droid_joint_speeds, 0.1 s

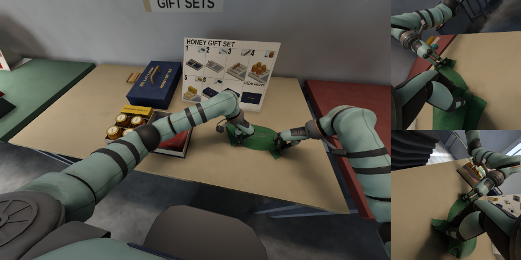R joints 34 45 -10 101 119 -112 -17, 471 -234 40, 0 0 -100, 7 100 0, 0, tips 13 27 105, 17 40 105, 2 39 105. L joints 65 15 -46 78 95 -85 -10, 487 -92 26, 0 0 -100, 6 100 0, 0, tips 14 -27 104, 18 -40 105, 3 -37 105. Torso joints 201. Base. Camera 164 17 511, 56 16 -82, 22 -97 -4

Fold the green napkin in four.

[0.36, 0.24, -0.09, -0.07, 0.34, -0.07, 0.22, 1.00, 0.000, 0.000, 0.000, 0.000, 0.000, 0.000, 0.000, 0.000, 0.000, 0.28, 0.09, 0.08, 0.04, 0.29, -0.21, 0.21, 1.00, 0.000, 0.000, 0.000, 0.000, 0.000, 0.000, 0.000, 0.000, 0.000, 0.000, 0.000, 0.000, 0.00]
